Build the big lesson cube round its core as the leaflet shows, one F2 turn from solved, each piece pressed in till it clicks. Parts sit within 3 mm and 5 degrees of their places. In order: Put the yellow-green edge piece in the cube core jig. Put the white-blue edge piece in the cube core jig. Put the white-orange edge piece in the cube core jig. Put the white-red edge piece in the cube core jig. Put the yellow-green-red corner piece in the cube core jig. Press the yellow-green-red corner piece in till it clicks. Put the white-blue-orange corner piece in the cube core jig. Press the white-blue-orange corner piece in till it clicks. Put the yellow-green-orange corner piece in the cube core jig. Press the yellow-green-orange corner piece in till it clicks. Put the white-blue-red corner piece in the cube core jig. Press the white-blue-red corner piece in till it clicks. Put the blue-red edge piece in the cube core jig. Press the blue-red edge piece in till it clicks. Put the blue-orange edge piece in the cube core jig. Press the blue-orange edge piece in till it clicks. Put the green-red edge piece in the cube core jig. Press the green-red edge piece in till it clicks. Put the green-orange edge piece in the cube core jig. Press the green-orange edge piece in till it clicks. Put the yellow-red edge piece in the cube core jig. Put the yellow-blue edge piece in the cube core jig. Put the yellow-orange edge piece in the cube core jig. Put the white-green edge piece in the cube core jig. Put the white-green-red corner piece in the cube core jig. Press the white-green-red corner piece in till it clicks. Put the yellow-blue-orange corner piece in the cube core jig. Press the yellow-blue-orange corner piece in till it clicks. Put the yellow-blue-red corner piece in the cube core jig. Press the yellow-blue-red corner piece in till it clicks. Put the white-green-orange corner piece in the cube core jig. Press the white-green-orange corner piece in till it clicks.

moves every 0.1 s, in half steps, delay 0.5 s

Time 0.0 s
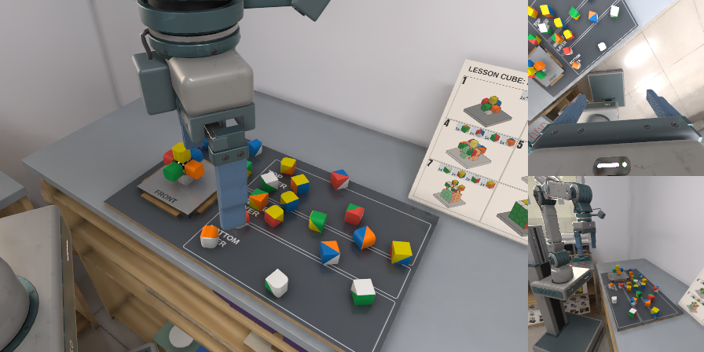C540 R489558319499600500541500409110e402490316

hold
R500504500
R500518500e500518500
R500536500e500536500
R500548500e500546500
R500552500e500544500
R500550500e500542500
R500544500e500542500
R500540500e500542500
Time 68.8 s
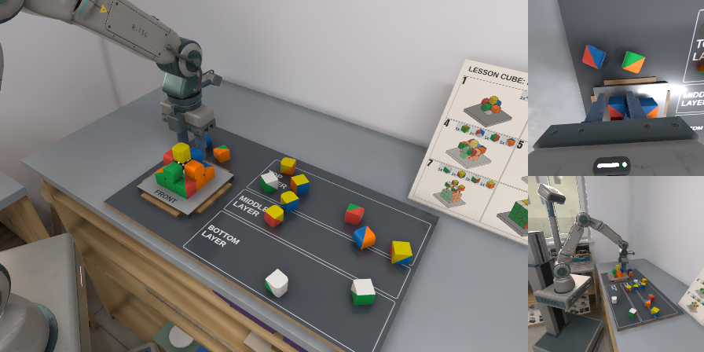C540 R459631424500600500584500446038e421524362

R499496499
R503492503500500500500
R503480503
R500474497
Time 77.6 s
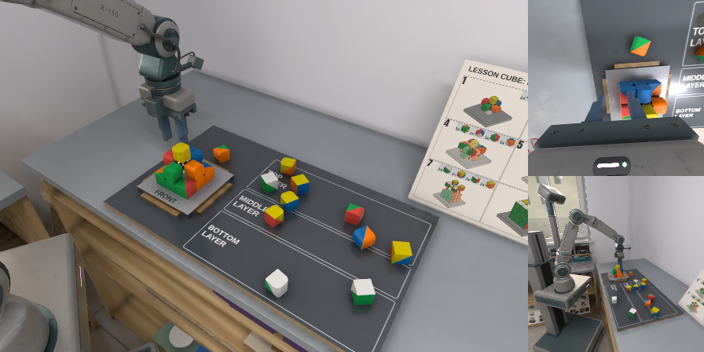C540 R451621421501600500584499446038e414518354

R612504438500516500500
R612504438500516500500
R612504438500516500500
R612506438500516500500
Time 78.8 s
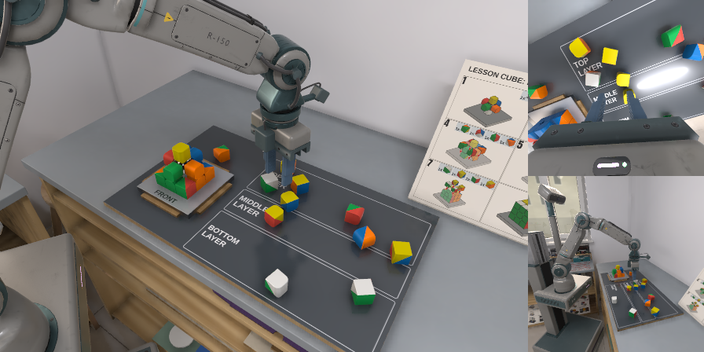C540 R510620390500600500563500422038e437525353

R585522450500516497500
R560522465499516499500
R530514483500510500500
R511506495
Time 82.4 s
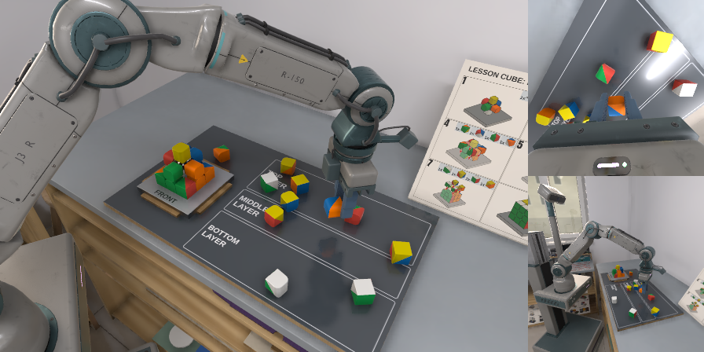C540 R534625378500600500515500401028e454537356

R387484555501538501500
R388486550501540501500
R404492538501538501500
R428496526501534501500
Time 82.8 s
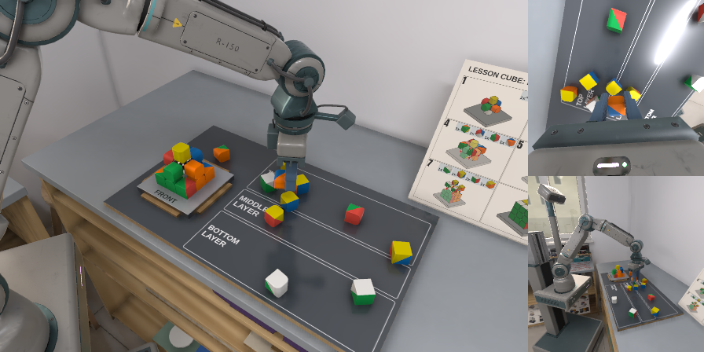C540 R513621389500600500490500401028e435527359

R461498512501520501500
R486500505499508501500
hold
hold
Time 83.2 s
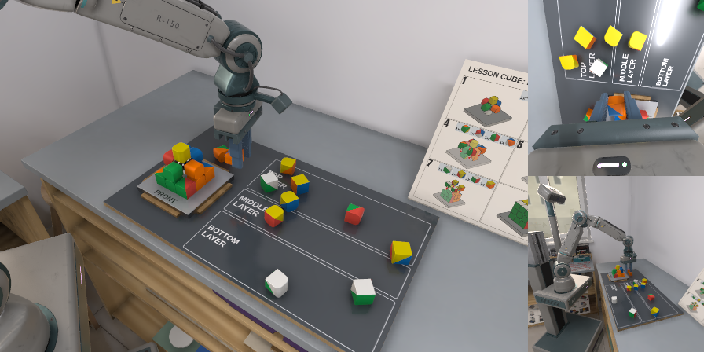C540 R486617403500600500459500409028e420521358

R494516497500498500500
R487534495500496500500
R487538495
R490532495
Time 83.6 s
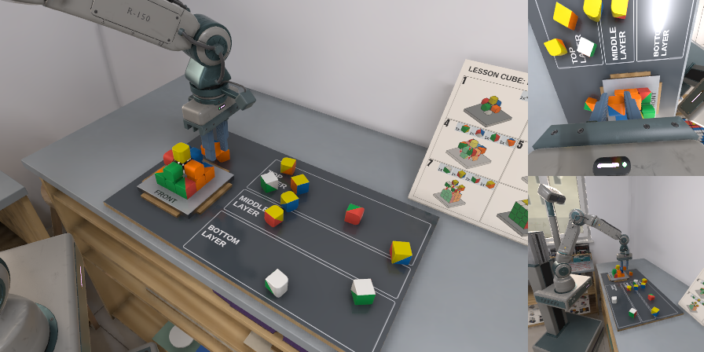C540 R476617406500600500445500417028e414519356

R494522497
R496514498500500500510
R499506499
hold
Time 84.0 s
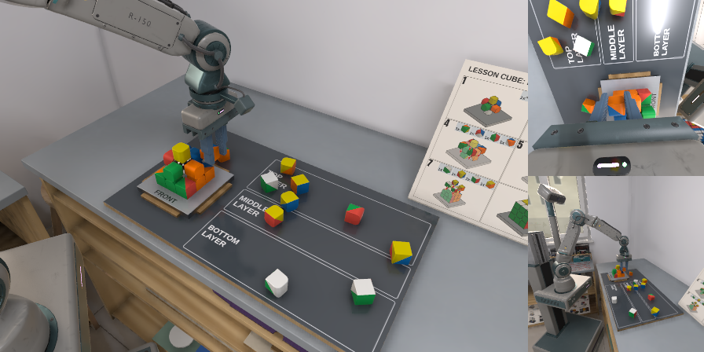C540 R475620406500600500446500416028e414520357

hold
hold
hold
R497500497
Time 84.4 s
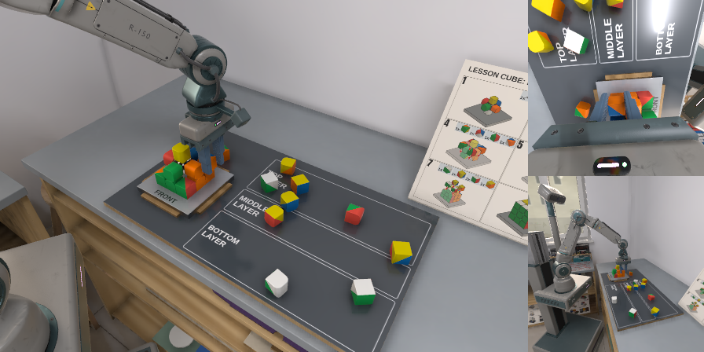C540 R473625405500600500446500416028e415521358

R495500494
R495500494
R500500497
R511500498
R523500498
R528500515
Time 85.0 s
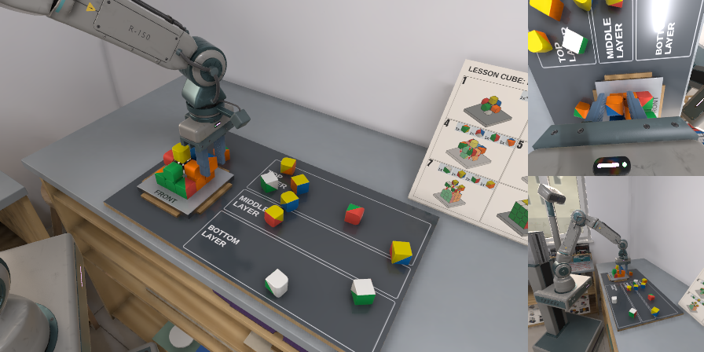C540 R473626405500600500446500416038e415520358

R526500533
R509500533
R491500520
R484498509
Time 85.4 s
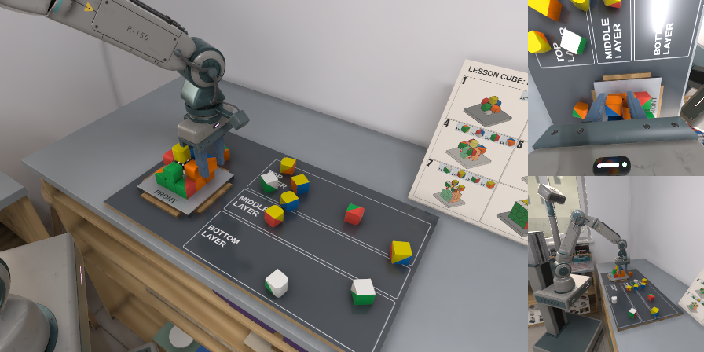C540 R473626404500600500446500416038e415520358

R490500507
R499496501
R503490497
R503472497
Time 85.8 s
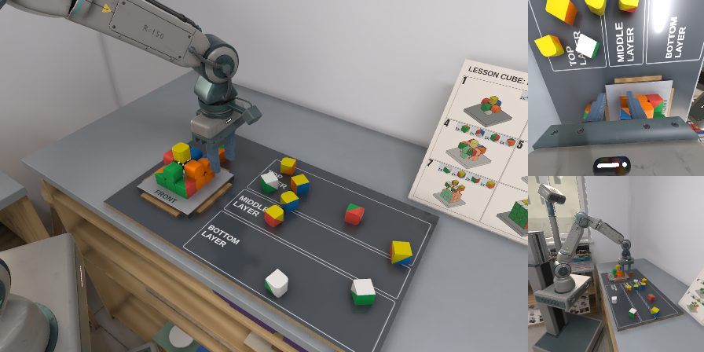C540 R478626409500600499446499416038e417523363

R499460501
R483470511
R471492519
R477508516
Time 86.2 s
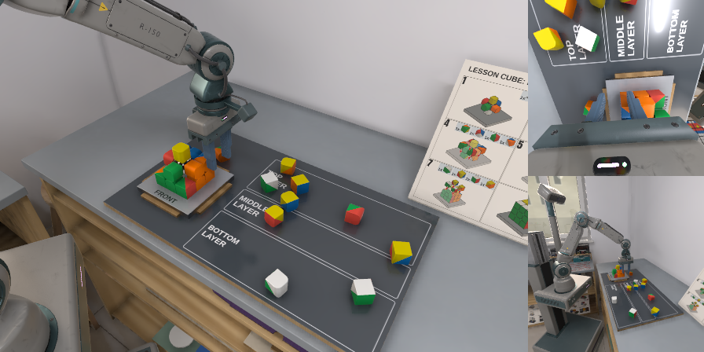C540 R476626410500600499446500416039e416523363

R491514505
R499518499
R499520499
hold
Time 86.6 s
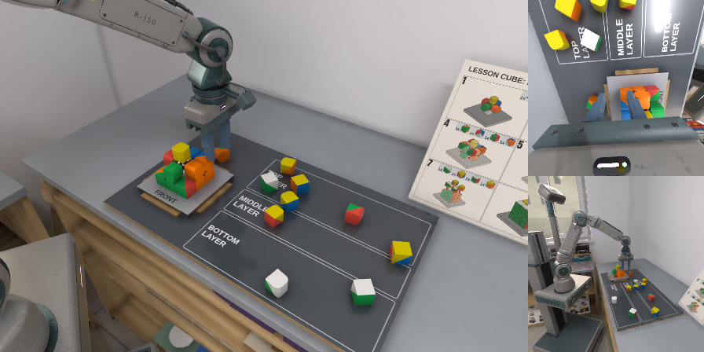C540 R475619411500600500446500416038e415521360

hold
R506500500501506499500
R520486498501514499500
R561480483501536499500
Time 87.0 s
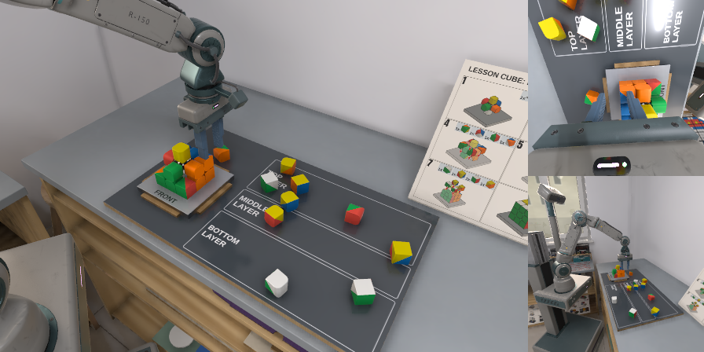C540 R472621413500600500446500416038e414521361

R600486466501558499500e533522526
R622498454500568500500e546530534
R623504444500566500500e557534531
R622506437501564499500
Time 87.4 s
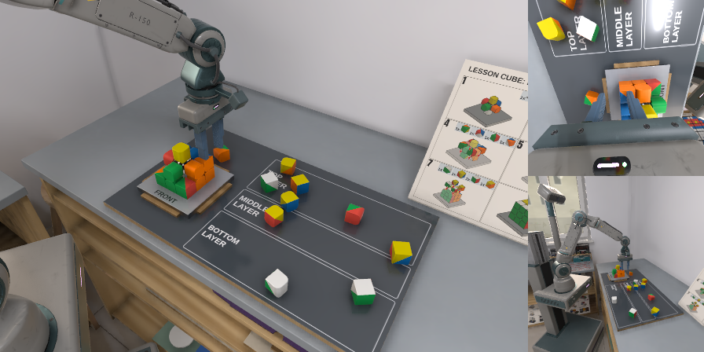C540 R472621413499600499446499416038e414522361

R622510434501562499500
R619512434501562499500
R621516433500564500500
R618520433500566500500
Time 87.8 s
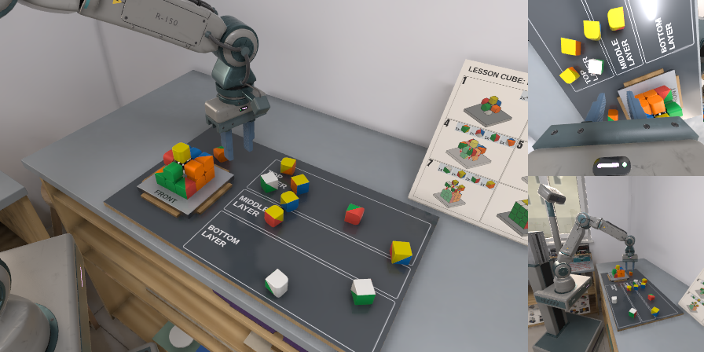C540 R487618408500600500422500437038e420526365

R612524435501566499500
R588528447501562499500
R559528464501554499500
R530518483499532499500
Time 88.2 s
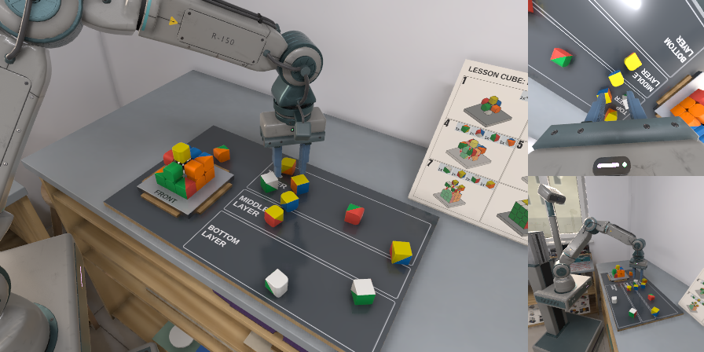C540 R516620394500600500401500485038e436534370

hold
hold
hold
R503514503
